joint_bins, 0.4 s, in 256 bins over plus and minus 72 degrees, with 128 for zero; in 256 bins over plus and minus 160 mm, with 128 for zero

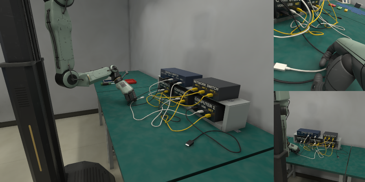R joints -36 -8 103 -42 -93 118, 463 87 808, 34 7 -94, 20 -98 0, 11, tips 22 35 129, 24 78 130, 8 52 89, -13 48 80. Torso joints 720. Base. Camera 181 -923 1211, 28 91 -30, 95 -30 -2

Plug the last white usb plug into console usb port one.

132 135 130 128 124 119 23 128 129 128 128 128 128 128 128 128 128 128 128 128 128 128 128
